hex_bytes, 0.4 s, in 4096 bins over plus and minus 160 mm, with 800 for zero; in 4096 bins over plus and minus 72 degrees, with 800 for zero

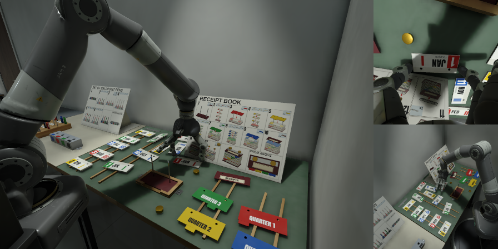R -10 407 715, -1 100 1, -92 -2 39, 109, tips 0 -67 176, 30 125 157, 0 65 178, -30 123 158. Base. Camera 449, -1 35 94, 100 3 0

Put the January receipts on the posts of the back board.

8047E58C2800800800489800800800800800800800800800800800800800800800
